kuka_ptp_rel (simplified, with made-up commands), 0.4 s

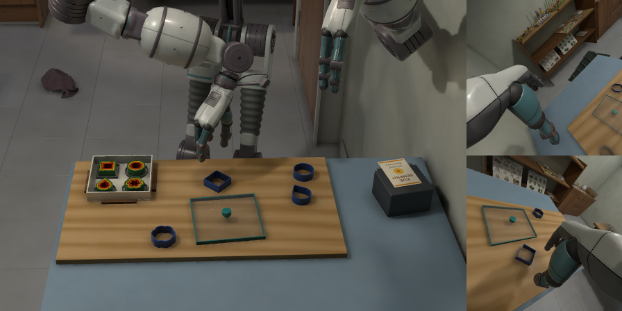R joints 94 9 -113 110 -135 96 -46, 532 119 883, 0 0 -100, 90 -43 1, 44, tips 21 13 153, 21 102 155, 9 54 93. L joints 66 48 -12 101 51 -103 17, 714 441 1280, 0 0 -100, -100 0 0, 119, tips 21 13 152, 30 -130 154, 6 -130 154. Torso joints 540. Base. Camera 2160 613 2077, -79 -21 -58, -27 96 1

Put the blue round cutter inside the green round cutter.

R: PTP_REL {A1 0.70, A2 -7.87, A3 -0.84, A4 -3.35, A5 -2.32, A6 -6.02, A7 -8.34}
R: GRIP(44.6)
